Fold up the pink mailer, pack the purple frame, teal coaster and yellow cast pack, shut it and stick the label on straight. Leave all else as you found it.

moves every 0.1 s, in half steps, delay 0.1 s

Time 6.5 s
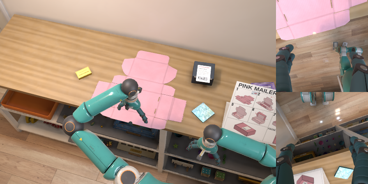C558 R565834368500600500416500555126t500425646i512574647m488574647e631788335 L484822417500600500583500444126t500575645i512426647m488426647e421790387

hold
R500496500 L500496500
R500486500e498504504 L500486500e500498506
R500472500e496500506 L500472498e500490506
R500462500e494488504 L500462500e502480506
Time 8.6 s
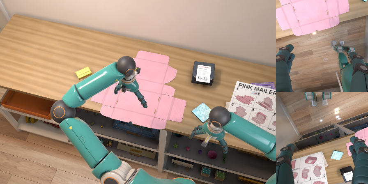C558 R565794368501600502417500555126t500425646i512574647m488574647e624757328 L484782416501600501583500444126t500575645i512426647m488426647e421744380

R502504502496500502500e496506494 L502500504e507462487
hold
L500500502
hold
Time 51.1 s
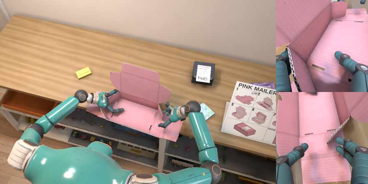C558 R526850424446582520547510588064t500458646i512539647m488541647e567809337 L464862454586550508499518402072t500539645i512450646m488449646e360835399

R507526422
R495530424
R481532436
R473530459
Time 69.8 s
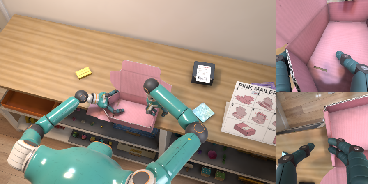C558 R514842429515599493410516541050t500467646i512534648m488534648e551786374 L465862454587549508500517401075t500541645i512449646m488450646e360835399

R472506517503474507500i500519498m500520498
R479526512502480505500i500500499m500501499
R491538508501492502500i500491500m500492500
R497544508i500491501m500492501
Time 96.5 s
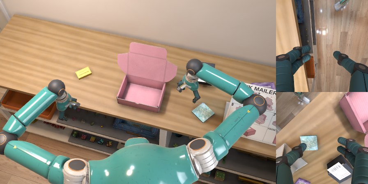C558 R552824445498600501434498575073t500454646i512544647m488544646e615774404 L404825415499600501468500405053t500535645i512465647m488465647e365772350

B483461549
B484461549
B484463547
B484464545
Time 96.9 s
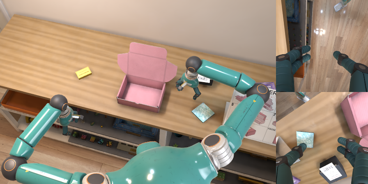C558 R552824449498600500423498564073t500454646i512544647m488544646e621774417 L410825397499600500483500402053t500535645i512465647m488465647e381772327

B485465544
B486467542
B486469540
B487471537
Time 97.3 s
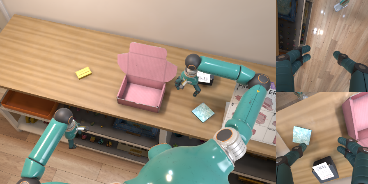C558 R551824452498600500416498554073t500454646i512544647m488544646e623774430 L418825381499600500496500400053t500535645i512465647m488465647e398772308

B488473534
B489476531
B490478528
B491480525
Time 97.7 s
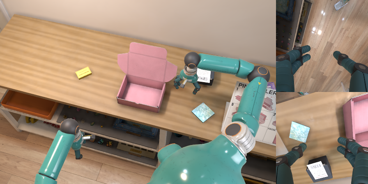C558 R551824454498600500411498545073t500454646i512544647m488544646e624774439 L425825370499600500506500400053t500535645i512465647m488465647e412772296

B492483521
B493487517
B495490513
B497493509
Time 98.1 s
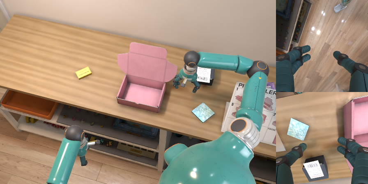C558 R550824455498600500408498539073t500454646i512544647m488544646e625774444 L430825364498600500512500401053t500535645i512465647m488465647e421772290

B498496506
hold
hold
hold
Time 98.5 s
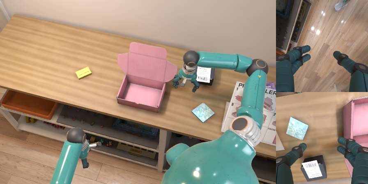C558 R550824455498600500407498538073t500454646i512544647m488544646e625774445 L431825362499600500514500401053t500535645i512465647m488465647e422772289

hold
hold
R547504519500514500500t500494500i500506500m500506500
R595506537500528500500t500486500i500514500m500515500
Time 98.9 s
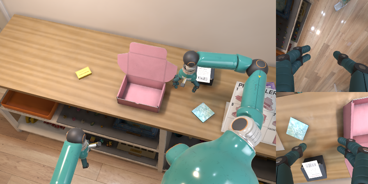C558 R551824456498600500408498539073t500454646i512544647m488544646e628773444 L431825362499600500514500401053t500535645i512465647m488465647e422772289

R614506544500532500500t500481500i500522500m500520500
R612508542500532500500t500479500i500522500m500518501
R610508543500532500500i500514500m500513500
R608506542499532497500i500507499m500509499
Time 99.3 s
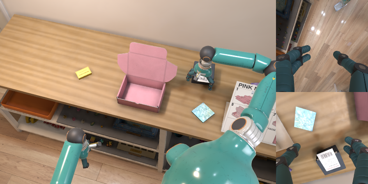C558 R578826466498600500422498563121t500430646i512570647m488567647e646762432 L431825362499600500514500401053t500535645i512465647m488465647e422772289

R609506540499532497500t500496499
R608508538500532500500t500498500
R609510533500532500500m500501500
R611512530501532498500
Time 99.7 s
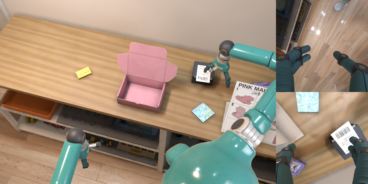C558 R599828474498600500438499578126t500427646i512572646m488572646e652749422 L431825362499600500514500401053t500535645i512465647m488465647e422772289

R610516523501532498500
R608518514501530498500
R609520505501530498500
R609524498500530500500
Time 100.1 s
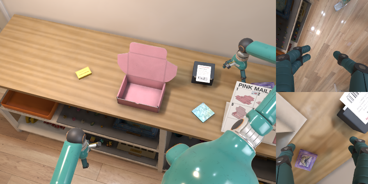C558 R627832478499600500461499592126t500426646i512572646m488572646e653741416 L431825362499600500514500401053t500535645i512465647m488465647e422772289

R607528490500528500500
R604528483501528498500
R601528480499528497500
R600530479498526499500
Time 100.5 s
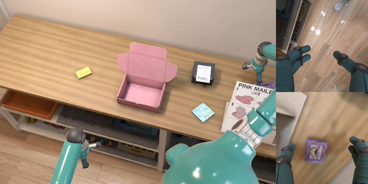C558 R647837476499600500479500598126t500426646i512572646m488572646e654738413 L431825362499600500514500401053t500535645i512465647m488465647e422772289

R602532478500526500500
R597530479501524498500
R558516486501516498500
R518506494
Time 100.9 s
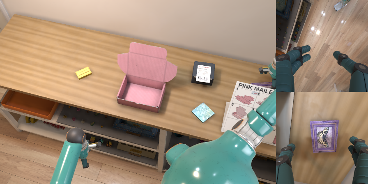C558 R668844472500600500498500600126t500426646i512572646m488572646e655740413 L431825362499600500514500401053t500535645i512465647m488465647e422772289

R500500500
hold
hold
hold
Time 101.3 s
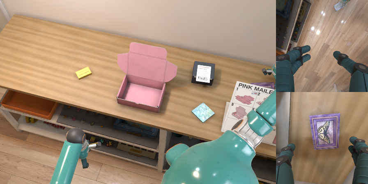C558 R669844471500600500499500600126t500426646i512572646m488572646e655740413 L431825362499600500514500401053t500535645i512465647m488465647e422772289

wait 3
R494526506500498500500
R490552513
R491560515500498500500
R494554513500498500500
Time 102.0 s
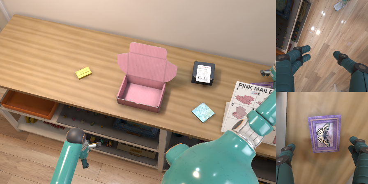C558 R667851473500600500498500600126t500426646i512572646m488572646e656746417 L431825362499600500514500401053t500535645i512465647m488465647e422772289

R497546505
R499540502
R500530500
R503522499
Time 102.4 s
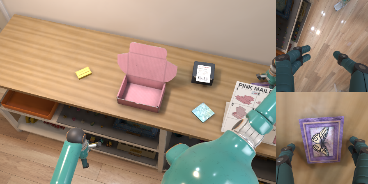C558 R666861474500600500497500600126t500426646i512572646m488572646e656753420 L431825362499600500514500401053t500535645i512465647m488465647e422772289

R502510501
R498504499
hold
R500500500t500501499
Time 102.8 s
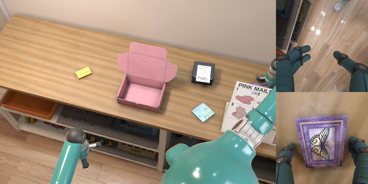C558 R666863474500600500497500600126t500426646i512572646m488572646e656754421 L431825362499600500514500401053t500535645i512465647m488465647e422772289

hold
R500506500
R500508500
R500506500
Rt500500501
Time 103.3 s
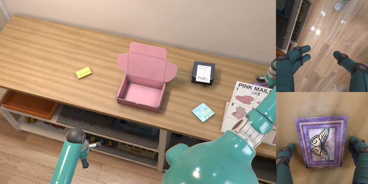C558 R666864475500600500497500600126t500427645i512572646m488572646e656754421 L431825362499600500514500401053t500535645i512465647m488465647e422772289

hold
Ri500500501
Rt500505500i500495500m500495500
R500504500t500512500i500487500m500488500
R501502498t500512500m500487500
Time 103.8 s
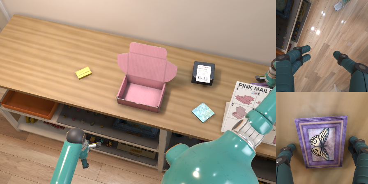C558 R666864475500600500497500600122t500429645i512569646m488568646e656754421 L431825362499600500514500401053t500535645i512465647m488465647e422772289

R499502497t500512500i500487500m500487500
Rt500509500i500487500m500487500
R500504500t500508500i500487500m500487500
Rt500507501i500486501m500501501
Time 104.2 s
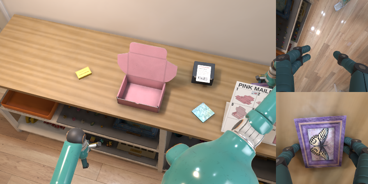C558 R666863475500600500497500600097t500440645i512554646m488554646e656754421 L431825362499600500514500401053t500535645i512465647m488465647e422772289

Rt500499502i500497501m500498501
Rt500505502i500494501m500493501
Rt500512503i500490501m500487501
Rt500516502i500488501m500486501
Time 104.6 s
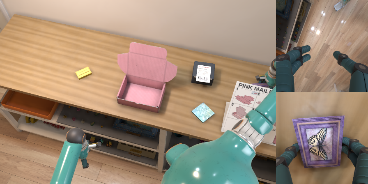C558 R666863475500600501497499600096t500439646i512552646m488553647e656754420 L431825362499600500514500401053t500535645i512465647m488465647e422772289

Rt500518501i500485500m500484500
Rt500518501i500485500
R498502499
R498488499
R500470500
R500458500
